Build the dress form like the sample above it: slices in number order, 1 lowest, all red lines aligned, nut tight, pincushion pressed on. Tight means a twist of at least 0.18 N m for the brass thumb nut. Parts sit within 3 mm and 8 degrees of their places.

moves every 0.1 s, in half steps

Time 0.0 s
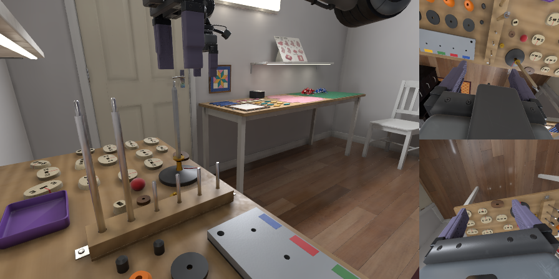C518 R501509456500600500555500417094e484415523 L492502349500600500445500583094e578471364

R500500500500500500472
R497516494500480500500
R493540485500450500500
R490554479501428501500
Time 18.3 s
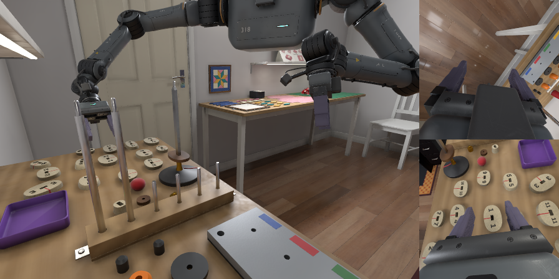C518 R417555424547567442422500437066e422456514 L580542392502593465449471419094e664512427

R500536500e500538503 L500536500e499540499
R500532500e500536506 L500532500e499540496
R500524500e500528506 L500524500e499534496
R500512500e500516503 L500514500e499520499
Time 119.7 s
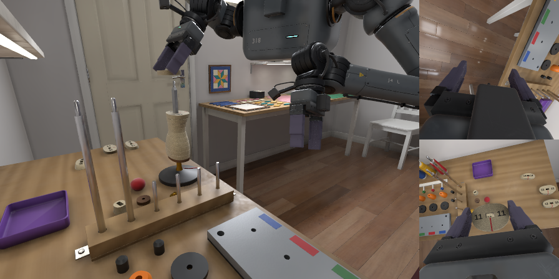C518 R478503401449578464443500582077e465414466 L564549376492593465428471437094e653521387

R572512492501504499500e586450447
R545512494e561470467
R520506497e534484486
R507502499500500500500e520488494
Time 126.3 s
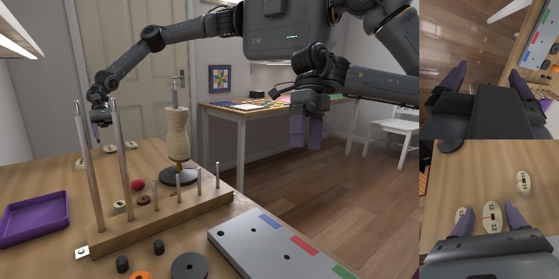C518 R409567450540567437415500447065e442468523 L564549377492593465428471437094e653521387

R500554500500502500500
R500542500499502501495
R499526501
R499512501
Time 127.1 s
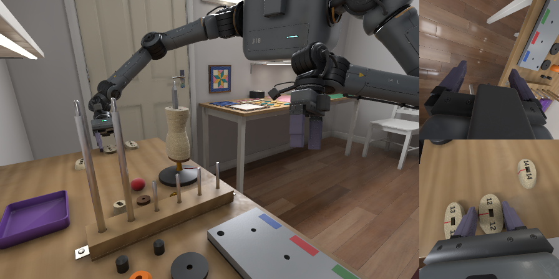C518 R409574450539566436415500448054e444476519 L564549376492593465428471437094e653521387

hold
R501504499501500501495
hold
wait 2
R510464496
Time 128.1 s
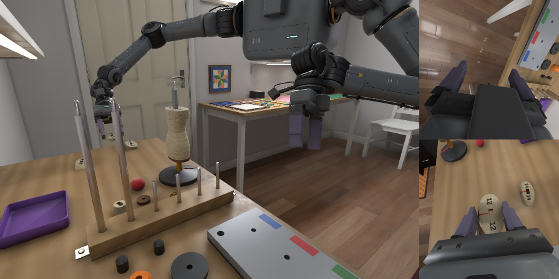C518 R417558444538568437415500448054e443462528 L563549377492593465428471437094e653521387

R576430454
R573430454
R575432453501498499500
R575432453
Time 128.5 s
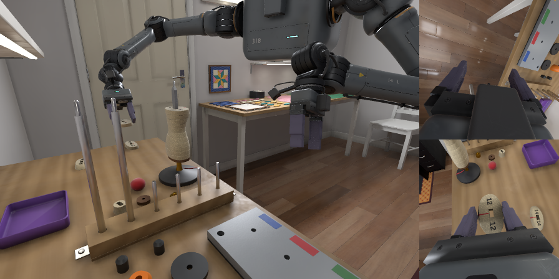C518 R434543434539567437415500447054e444456535 L564549377492593465428471437094e653521387

R575432453500498500500
R573432454
R572432453499498499500
R573432451
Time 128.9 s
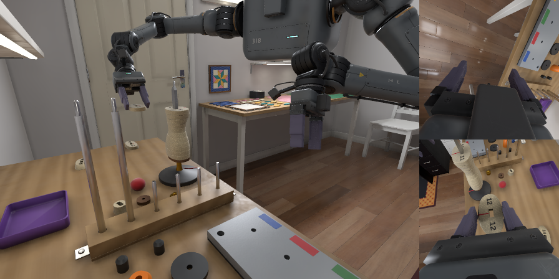C518 R450528423540567437416500446054e445453536 L564549377492593465428471437094e653521387

R575432453500498500500
R573432454500498500500
R570434454
R566440458
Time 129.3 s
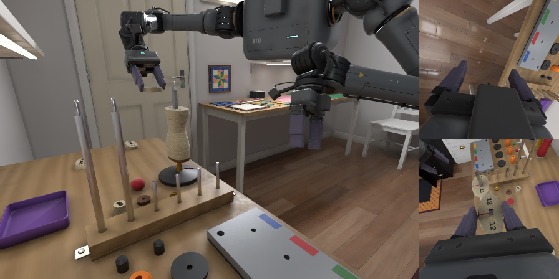C518 R464515414540567438416500445054e443449531 L564549376492593465428471437094e653521387

R555450464
R537468477500498500500
R518484490
R507492496
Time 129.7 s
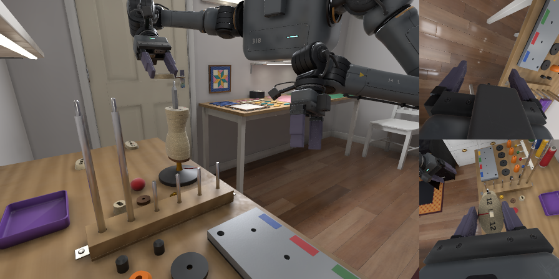C518 R475505408541567438417500445054e443446526 L564549376492593465428471437094e653521387

hold
hold
R500500500
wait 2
R515500479e497490475
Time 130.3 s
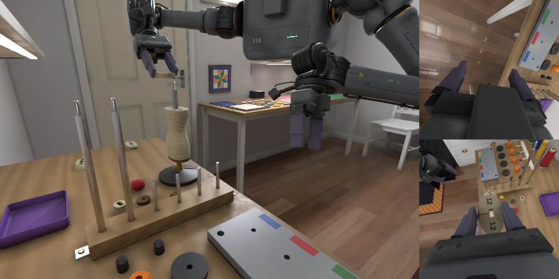C518 R475505407541567438417500445054e443446526 L564549376492593465428471437094e653521387

R529500456e494488449
R535502447e494490443
R533502452
R525500463
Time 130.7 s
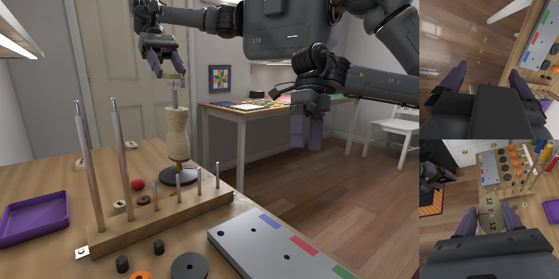C518 R482505397541567438417500445054e442443514 L564549376492593465428471437094e653521387

R517500474499500499500
R507502487
R503504497
R500510500
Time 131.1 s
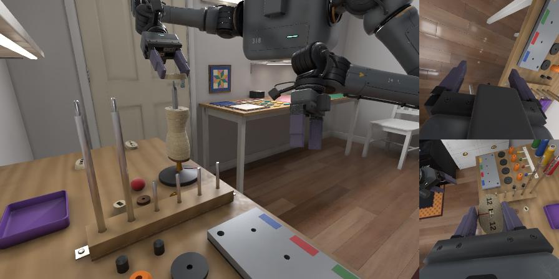C518 R484505393541567438417500445054e441444510 L564549376492593465428471437094e653521387

R499518501
R500524500
R500528500
R501532501
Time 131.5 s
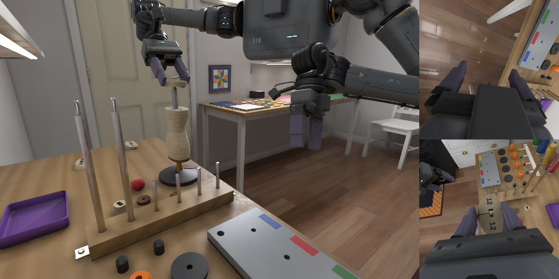C518 R484511394541567438417500445054e441446509 L564549376492593465428471437094e653521387

R500534500
R500540500
R500544500
R500540500
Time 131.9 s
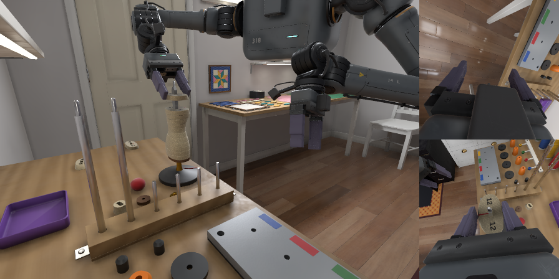C518 R484519394541567438417500445054e441450508 L564549376492593465428471437094e653521387

R500530500
R500518500
R500510500500500500510
hold
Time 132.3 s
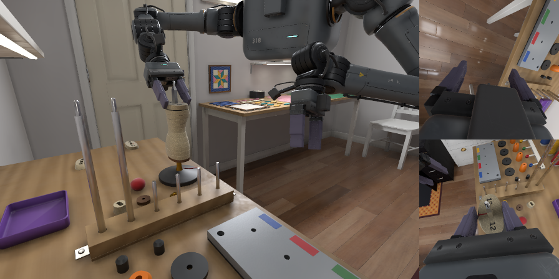C518 R484524394541567438417500445054e441453507 L564549376492593465428471437094e653521387

hold
hold
hold
hold
R479494533e499488538
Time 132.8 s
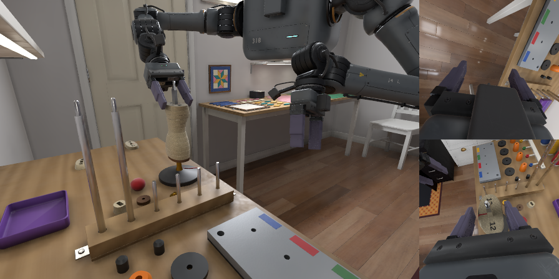C518 R484524394541567438417500445064e441453507 L564549376492593465428471437094e653521387

R455488565
R443494581
R440508581
R440528573
